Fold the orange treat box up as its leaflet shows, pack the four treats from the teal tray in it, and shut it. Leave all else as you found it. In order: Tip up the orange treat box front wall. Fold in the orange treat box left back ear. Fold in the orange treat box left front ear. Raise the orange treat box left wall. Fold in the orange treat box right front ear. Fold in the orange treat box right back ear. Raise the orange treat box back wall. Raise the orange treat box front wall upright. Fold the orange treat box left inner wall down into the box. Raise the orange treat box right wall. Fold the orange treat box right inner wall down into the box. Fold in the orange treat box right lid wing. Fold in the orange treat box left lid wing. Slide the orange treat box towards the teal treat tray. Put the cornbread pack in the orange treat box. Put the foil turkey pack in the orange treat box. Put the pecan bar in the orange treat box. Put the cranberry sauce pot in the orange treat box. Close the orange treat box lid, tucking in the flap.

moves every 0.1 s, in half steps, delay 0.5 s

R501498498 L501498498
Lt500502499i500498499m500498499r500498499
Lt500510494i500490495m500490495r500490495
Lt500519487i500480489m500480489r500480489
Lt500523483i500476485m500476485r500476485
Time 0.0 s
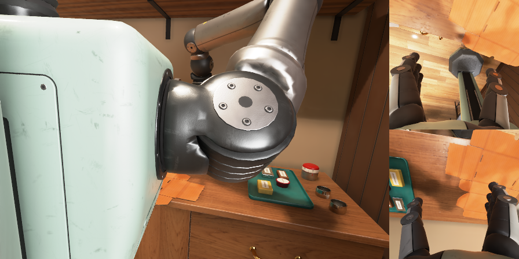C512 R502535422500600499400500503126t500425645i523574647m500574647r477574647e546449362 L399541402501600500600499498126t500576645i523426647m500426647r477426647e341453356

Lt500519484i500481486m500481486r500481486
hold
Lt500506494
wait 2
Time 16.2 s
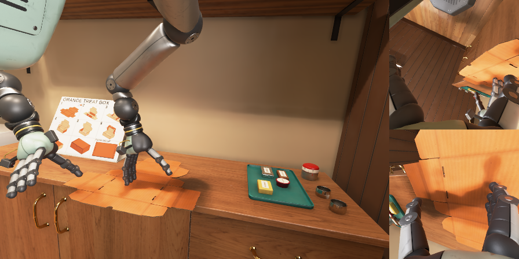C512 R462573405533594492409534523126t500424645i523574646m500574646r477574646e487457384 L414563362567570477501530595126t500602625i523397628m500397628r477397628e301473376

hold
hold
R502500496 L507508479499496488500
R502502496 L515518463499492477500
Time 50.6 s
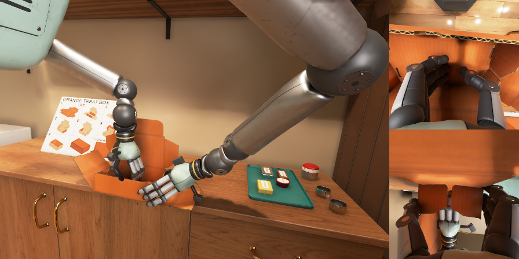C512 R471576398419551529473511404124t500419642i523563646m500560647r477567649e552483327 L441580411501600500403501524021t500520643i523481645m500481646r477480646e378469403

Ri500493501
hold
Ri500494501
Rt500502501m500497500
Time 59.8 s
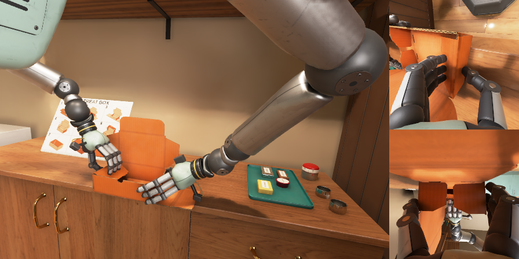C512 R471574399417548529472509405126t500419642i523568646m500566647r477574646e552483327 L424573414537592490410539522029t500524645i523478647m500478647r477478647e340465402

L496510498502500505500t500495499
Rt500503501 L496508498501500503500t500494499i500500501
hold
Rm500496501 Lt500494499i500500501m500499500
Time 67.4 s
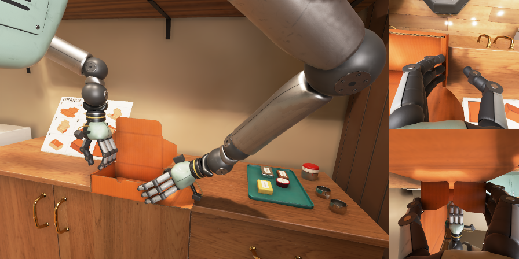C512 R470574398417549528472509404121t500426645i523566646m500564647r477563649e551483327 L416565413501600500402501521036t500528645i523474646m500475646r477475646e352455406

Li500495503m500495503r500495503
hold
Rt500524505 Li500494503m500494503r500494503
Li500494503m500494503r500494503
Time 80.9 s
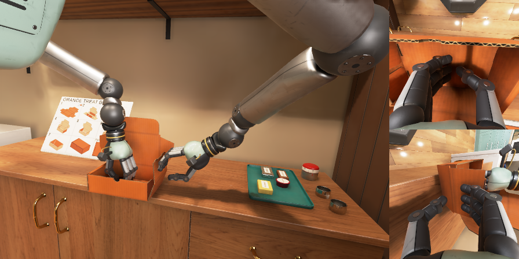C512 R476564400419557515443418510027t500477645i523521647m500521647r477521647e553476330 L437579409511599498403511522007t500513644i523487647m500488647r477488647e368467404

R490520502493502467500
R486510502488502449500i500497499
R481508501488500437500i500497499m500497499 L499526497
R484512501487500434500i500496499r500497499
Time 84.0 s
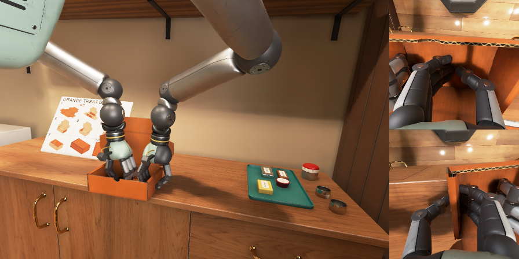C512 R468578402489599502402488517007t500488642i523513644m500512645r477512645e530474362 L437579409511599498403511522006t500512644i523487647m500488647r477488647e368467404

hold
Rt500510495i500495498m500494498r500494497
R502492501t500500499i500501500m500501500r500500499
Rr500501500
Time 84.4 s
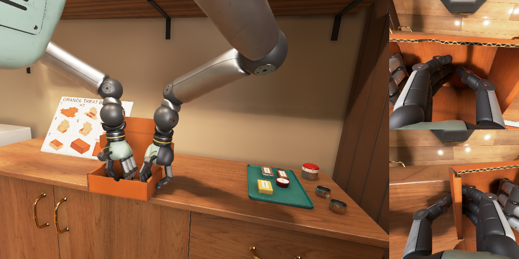C512 R468578402486599503402486517004t500490642i523511645m500511645r477511646e531474361 L437579409511599498403511522007t500512644i523487647m500488647r477488647e368467404

R502492501t500500499i500501500
R500480500497500494500t500499500m500500499r500501500
R497460501495500479500i500501499m500501499
R502442501496500478500t500495500i500505499m500505499r500505499
R510432498498500486500t500489501i500510500m500510500r500510499e491442525
R521446495499502493500t500486502i500511501m500512501r500511500e508440511
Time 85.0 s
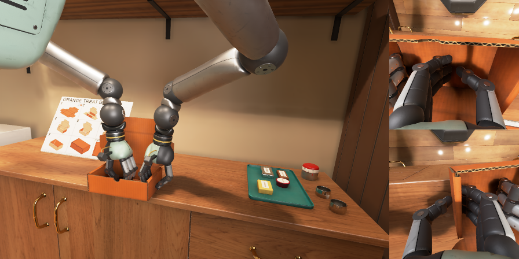C512 R469577402486599503402486517007t500488642i523513645m500513646r477513646e532473361 L437579409511599498403511522007t500512644i523487647m500488647r477488647e368467404

R532476494m500508501r500508501e515468497
R528498494497500501500i500504501m500504501
R514502498t500496501
hold
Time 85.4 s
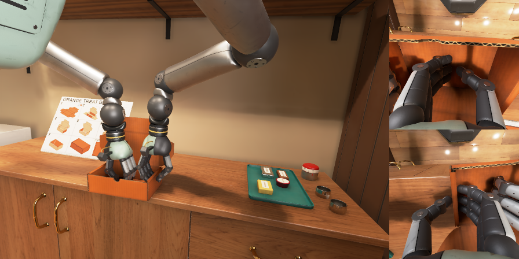C512 R469567402498600501402498517013t500486643i523517645m500516645r477516646e528465367 L437579409511599498403511522007t500512644i523487647m500488647r477488647e368467404

hold
R496508503
R496516503
R498520504
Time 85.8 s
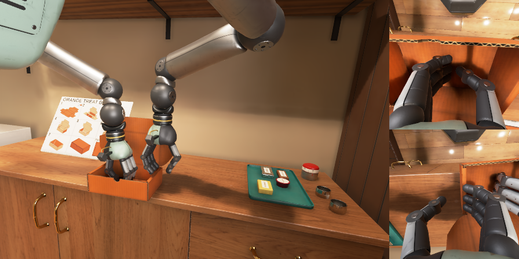C512 R475562401500600500402500518034t500474644i523526646m500526646r477526646e531461366 L437579409511599498403511522007t500513644i523487647m500488647r477488647e368467404

R501520503501498498500 Lt500512506
R502524501i500501501r500501501
R503530499m500502501r500502501
R504534500i500503502m500503502r500503502
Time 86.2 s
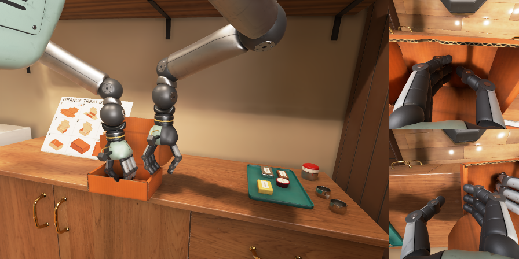C512 R474563401500600500402500518036t500473645i523526646m500526646r477526646e530462366 L437579409511599498403511522007t500513644i523487647m500488647r477488647e368467404

R507534499r500505502
Ri500505503m500505503r500506503 Lt500513505
R510534498498502495500i500506504m500506503r500507503
Ri500507504m500507504r500508503
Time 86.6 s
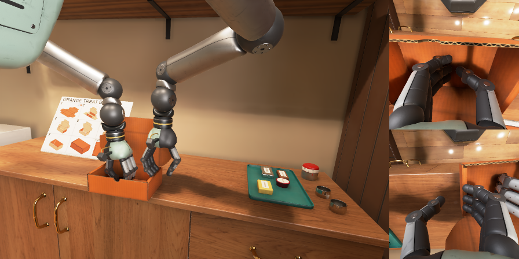C512 R473564401499600501401499517034t500473645i523524645m500524645r477524645e530463366 L437579409511599499403511522006t500512645i523487647m500488647r477488647e368467404

Rm500508504r500509503
Ri500508504m500508504r500510503
R507526499i500508504m500509504r500510503
R507514499i500509504r500510503 Lt500513504
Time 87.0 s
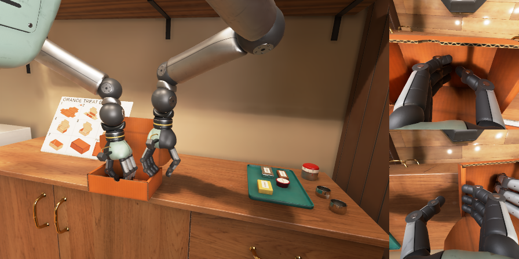C512 R473565402497600501401497517033t500473645i523523644m500523645r477522645e531463365 L437579409511599499403511522006t500512645i523487647m500488647r477488647e368467404

R508494497i500508504m500509503r500509503
R513470496499500497500i500507503r500504501
R531444493502500513500i500503501m500502500r500496499
R549430492507500531500i500496498m500496498r500494498
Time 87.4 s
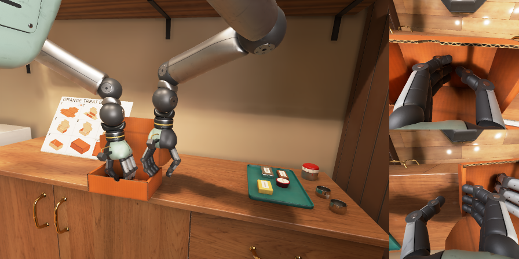C512 R473565401497600501402497517034t500473645i523524645m500524646r477524646e531463365 L437579409511599499403511522006t500512645i523487647m500488647r477488647e368467404

R563440501509500548500i500494497m500494498
R567454519509500557500e583486390
R566464546510500550500 Lt500513506
R556470570508500536500r500499500
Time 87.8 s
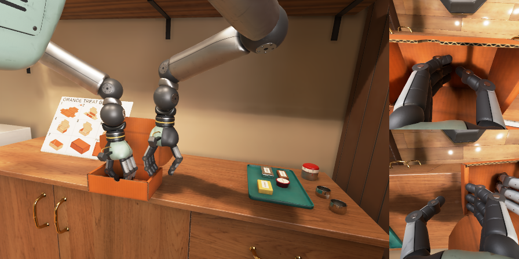C512 R476560401497600500402497517043t500473645i523532650m500533649r477533649e537460361 L437580409511599498403511522006t500512643i523487647m500488647r477488647e368467404

R535486584503500520500
R512504590
R488520575
R472528549 Lt500512506
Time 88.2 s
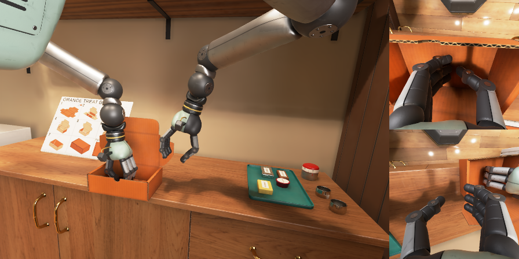C512 R489548403463593507409462517037t500472645i523527647m500527647r477527647e554456340 L437579409511599498403511522007t500513644i523487647m500488647r477488647e368467404

R467530519
R469524495
R473514470
R477504454
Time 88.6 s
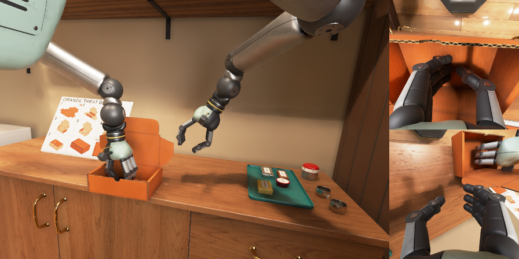C512 R495546421451587509415450515037t500472645i523526647m500527647r477527647e548458349 L437579409511599498403511522007t500513644i523487647m500488647r477488647e368467404

R475500449 Lt500512505
R469502448502500501500e520500470
R462504444507502499500
R459504440513508498500i500503501
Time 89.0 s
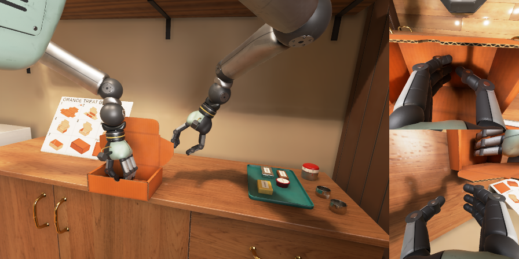C512 R488551423451587508414451515037t500472645i523526647m500527647r477527647e546461351 L437579409511599498403511522006t500512645i523487647m500488647r477488647e368467404

R458506442517510498500
R457506453520510497500i500504501
R449504476519510490500i500502500 Lt500512504
R445502498516510486500i500500499
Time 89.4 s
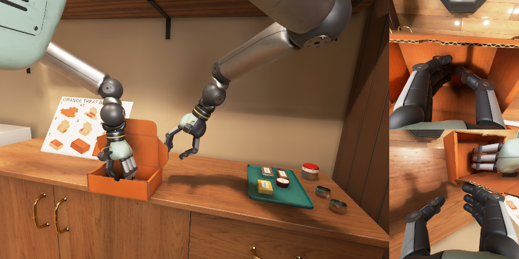C512 R482552413452587511414450515037t500472645i523524646m500527647r477527647e551462343 L437579409511599498403511522007t500512645i523487647m500488647r477488647e368466404

R450500519510508485500r500504500
R463500528506504485500i500499500
R475498530504500488500r500504500
R486498527499500493500r500504501e478492538
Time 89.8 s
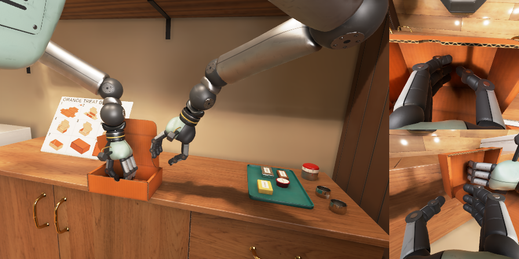C512 R474553402456586526414451515036t500472645i523527647m500526647r477524646e555465335 L437579409510599498403511522007t500513645i523487647m500488647r477488647e368467404

R495498522498500495500
R499498515r500504501
R501500507
R500498504
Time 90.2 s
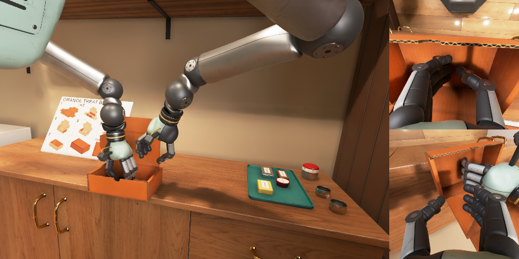C512 R465552406467588534410460516036t500472645i523527647m500526647r477525646e549467344 L437579409511599498403511522006t500512644i523487647m500488647r477488647e368467404

Lt500512506
R499502502
hold
hold
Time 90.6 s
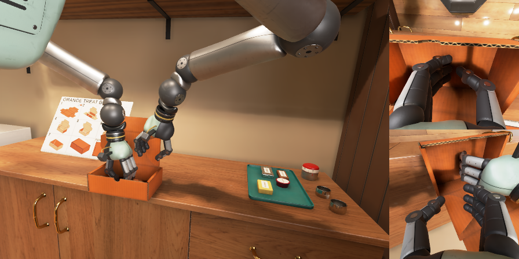C512 R464552409469589533409462516036t500472645i523527647m500526647r477527647e547466348 L437579409511599498403511522007t500512644i523487647m500488647r477488647e368467404

hold
Rr500501501
hold
hold
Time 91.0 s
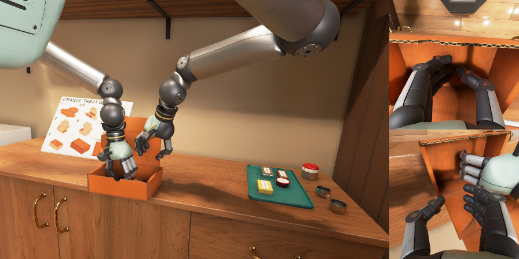C512 R464552410469589534409462516036t500472645i523527647m500526647r477528647e547466348 L437579409511599498403511522006t500512644i523487647m500488647r477488647e368467404

R501502503
Rr500500499
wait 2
R500500500i500499500m500499500
R498500495t500504500i500496500m500496500r500496500 Lt500517505i500497500m500496500r500497500
R498500487t500507500i500492500m500492500r500493500 Lt500522504i500493500m500493500r500493500
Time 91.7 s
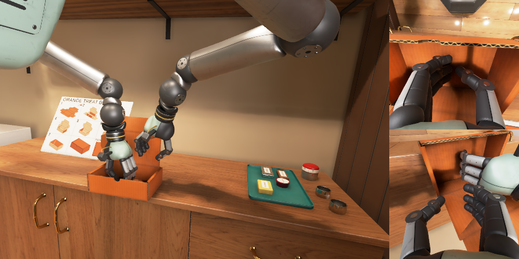C512 R464552410469589534409462516036t500472645i523527647m500526647r477528647e547466348 L437579409511599498403511522006t500512644i523487647m500488647r477488647e368467404

R499500477498500499500t500510500i500490500m500490500r500490500 Lt500527504i500490500m500490500r500490500
R498498470496498500500t500511500i500489500m500489500r500489500 L497524496498498499500t500531503i500489500m500489500r500489500
R497496462491496500500t500505500i500494500m500494500r500491500 L496516500500496509500t500532503m500491500r500492500
R496496460487496500500t500505500i500495500m500496500r500496501 L491502504502494517500t500532502m500495500r500495500
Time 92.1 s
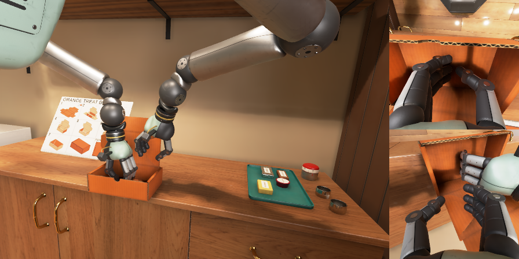C512 R464552409469589534409462516035t500473645i523525647m500525647r477527646e547466348 L437579409511599498403511522007t500512644i523487647m500487647r477487647e368467404

R494494468481494492500t500502499i500498499r500501500 L487468504503494515500t500528502
R493492478477492483500t500507498i500496499m500496499r500498499 L481430501503496508500
R489492487478494477500t500511496i500494498m500493498r500495498 L464406499503498504500t500493500
R489496494480498474500t500499500i500501500m500499499r500501500 L440406498t500483500e443434513
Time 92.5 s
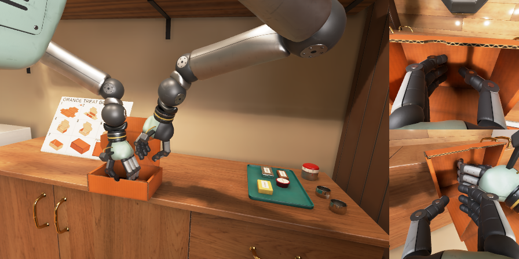C512 R464552402469590530408463516013t500483645i523514647m500514647r477515646e548466346 L439579409508600498403508521029t500523644i523476647m500476647r477476647e371467404

R492498498485498476500t500497502i500502501m500502501r500500501 L410424491t500482499
R493500501491498482500m500503501e454484546 L387440488498500499500
R476508512492500485500e440472554 L387454495497500494500
R459518526490500484500e413478567 L398462510496500482500
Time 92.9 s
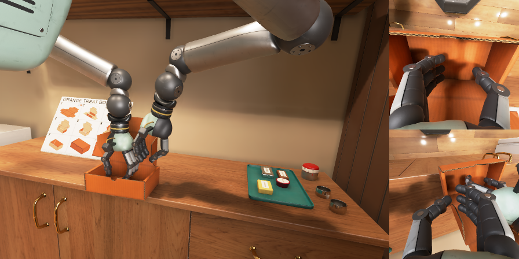C512 R463551398477596515405475516003t500489643i523510646m500510646r477512646e542462355 L434567410500600501402500518055t500546646i523474647m500474647r477474647e369459406

R452540536490500484500e402504562 L421478531491500461500
R455560535493500487500e405528547 L444486552488500446500
R472580524497500494500 L455482573489500444500
R492592511 L463472589492500451500
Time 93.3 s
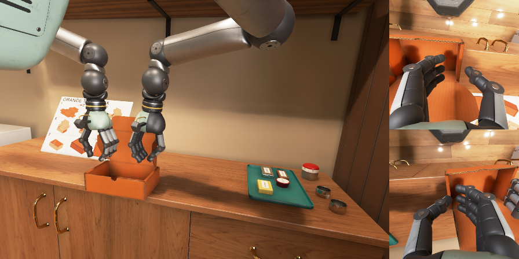C512 R461551399491599506402490517007t500486645i523512647m500511647r477513647e530458367 L413552409502600500402502517038t500530645i523474647m500474647r477474647e345448405

R504584502 L486478592496500469500
R505566498 L513492588498500486500
R503548499 L530508572
R503534499 L537520551e560510536
